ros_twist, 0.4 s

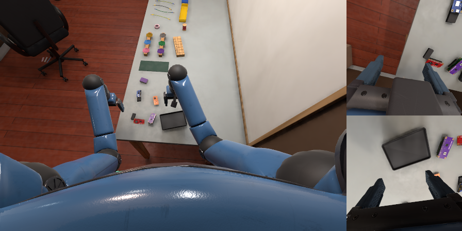R 503 -35 916, 0 0 -100, 0 100 0, 94. L 492 309 887, 0 0 -100, 0 -100 0, 94. Camera 92 -2 1614, 43 -2 -90, -4 -100 0

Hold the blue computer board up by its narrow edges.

right_twist: {linear: {x: 0.000, y: 0.000, z: -0.051}, angular: {x: 0.00, y: 0.00, z: 0.00}}
right_gripper: {position: 0.094}
left_twist: {linear: {x: 0.000, y: -0.002, z: -0.052}, angular: {x: 0.00, y: 0.00, z: 0.00}}
left_gripper: {position: 0.094}
